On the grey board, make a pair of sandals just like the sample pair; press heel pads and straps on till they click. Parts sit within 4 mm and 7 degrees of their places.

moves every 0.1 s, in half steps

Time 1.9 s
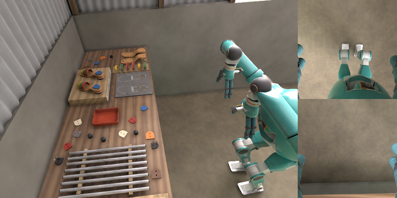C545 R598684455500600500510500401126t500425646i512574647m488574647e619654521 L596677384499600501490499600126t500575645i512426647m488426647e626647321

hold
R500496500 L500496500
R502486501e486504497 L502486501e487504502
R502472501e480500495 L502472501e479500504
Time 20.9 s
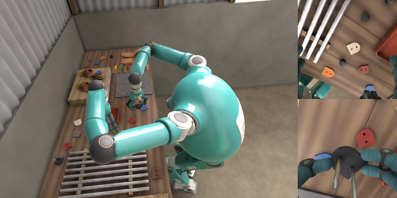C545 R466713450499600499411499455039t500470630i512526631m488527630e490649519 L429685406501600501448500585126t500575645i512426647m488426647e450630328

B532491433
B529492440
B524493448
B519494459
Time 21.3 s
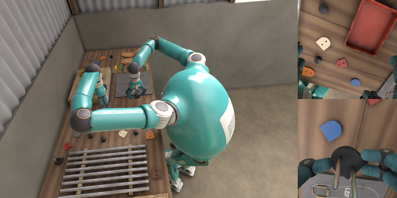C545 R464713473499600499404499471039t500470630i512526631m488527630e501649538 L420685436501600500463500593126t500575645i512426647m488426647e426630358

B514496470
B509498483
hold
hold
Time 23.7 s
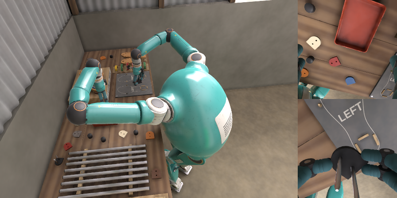C545 R465713513499600500546501589038t500471629i512526631m488527631e525647558 L419685443501600501467500594126t500575645i512426647m488426647e419631368

R501500547498590499500e525494509
R502500545500590500500e523494508
R502504545501592498500e523494508
R500498544500592500500
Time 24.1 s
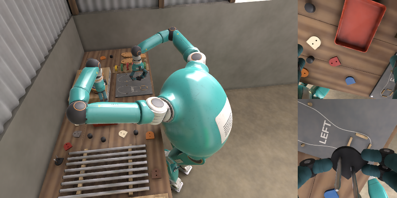C545 R465713523499600500592501539038t500471629i512526631m488527631e531645560 L419684443501600501467499594126t500575645i512426647m488426647e419630368

R502500545498592499500
R504504546498590499500
R501500547500590500500
R502500545500590500500
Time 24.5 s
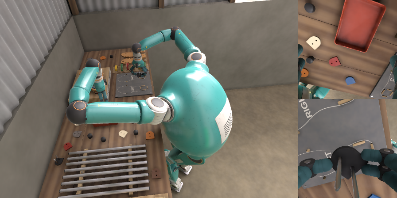C545 R466714533499600500596501472038t500471629i512526631m488527631e535645562 L419685443501600501467500594126t500575645i512426647m488426647e419630368

R502500545498590499500e514492503
R502500545498592499500e512490502
R501500547500592500500
R500500544500590500500
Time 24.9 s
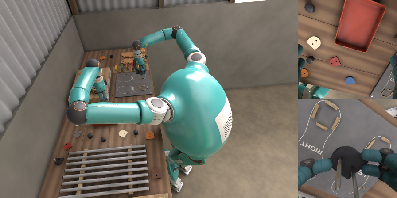C545 R466714543499600499556500417038t500471629i512526631m488527631e539644562 L419684443501600501467499594126t500575645i512426647m488426647e419630368

R502502545500592500500
R502502545498590499500
R502506545498588499500
R501518542500586500500e502502501
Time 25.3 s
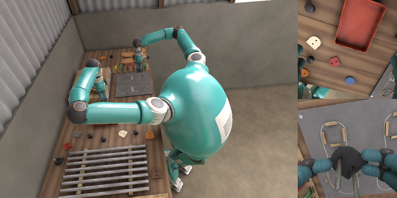C545 R467715552499600499491499400038t500471629i512526631m488527631e541645563 L419684443501600501467500594126t500575645i512426647m488426647e419630368

R502532540500582500500e497506501
R502554538500574500500e496520502
R500574532500564500500e492528502
R501570523500546500500
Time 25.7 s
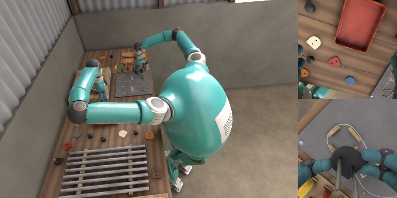C545 R467728560499600499442499418038t500471629i512526631m488527631e540648563 L419685443501600501467500594126t500575645i512426647m488426647e419630368

R499550513500528500500
R502528505
R502508501500504500500
R500500500
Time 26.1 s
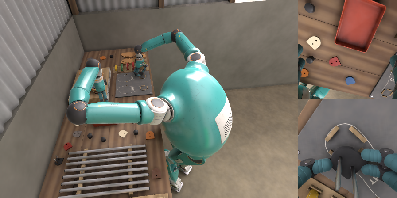C545 R467733561499600499435499424038t500471629i512526631m488527631e539651564 L419684443501600501467500594126t500575645i512426647m488426647e419630368

hold
R501502498
R511506488499498502500
R518512480496496502500
R514516483496496502500
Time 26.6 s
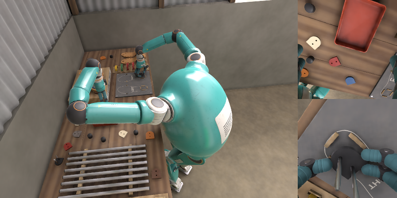C545 R469734559498600498436498423038t500471629i512526631m488527631e542652564 L419684443501600501467500594126t500575645i512426647m488426647e419630368

R508516491
R502510497
hold
R500500500
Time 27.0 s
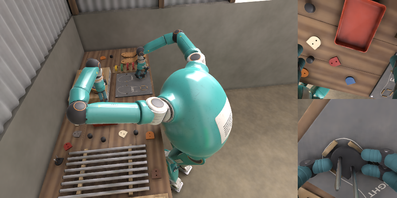C545 R470737558498600497437497422038t500471629i512526631m488527631e542653564 L419684443501600501467500594126t500575645i512426647m488426647e419630368

hold
Rt500505499i500494498m500495499
Rt500502499i500498499m500498499
Rt500499500i500501500m500501500
R500498500t500498500i500502500m500502500
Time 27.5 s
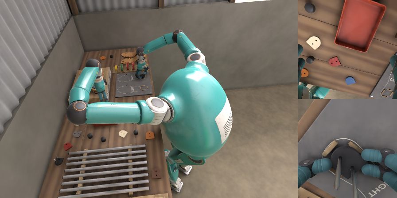C545 R470737558498600497437497422040t500470629i512527631m488528631e542653564 L419684443501600501467500594126t500575645i512426647m488426647e419630368

R500496500t500497500i500504500m500504500
R500492500t500496502i500505500m500505501
R501490503t500495504i500508505m500507505
R502494508504500498500
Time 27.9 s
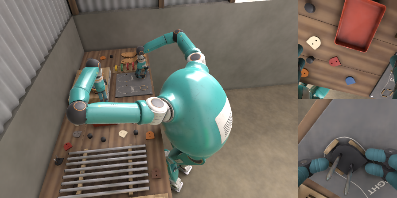C545 R470735558498600498437497422052t500465632i512534633m488534634e543652564 L419684443501600501467500594126t500575645i512426647m488426647e419630368

R504498514505500496500m500503503
R503500515i500501501
R502500513
R503500506i500499500
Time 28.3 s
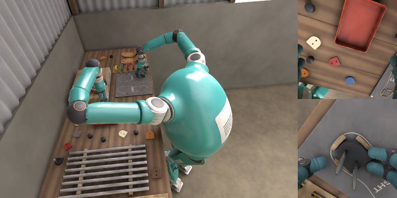C545 R471735561500600499437499422055t500464633i512537636m488536635e542652564 L419685443501600501467500594126t500575645i512426647m488426647e419630368

R505500498t500500501
R511500493
R514500492
R507496495
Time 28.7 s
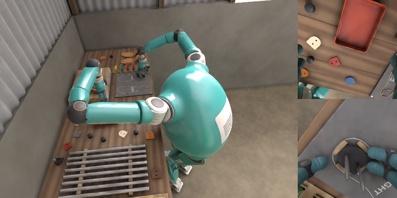C545 R473735560500600500437499422055t500464634i512536636m488536635e544651565 L419684443501600501467500594126t500575645i512426647m488426647e419630368

R499496497
R497496498
hold
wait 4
R497500501
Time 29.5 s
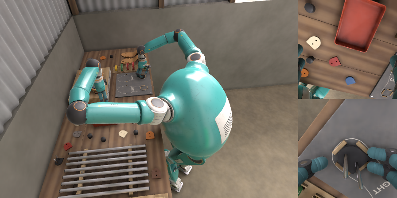C545 R472734560500600499437499422055t500464634i512536636m488536635e544651565 L419684443501600501467500594126t500575645i512426647m488426647e419630368

hold
hold
hold
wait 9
Rt500495507i500508511m500508511 L486506485500488500500t500492500i500509500m500509500
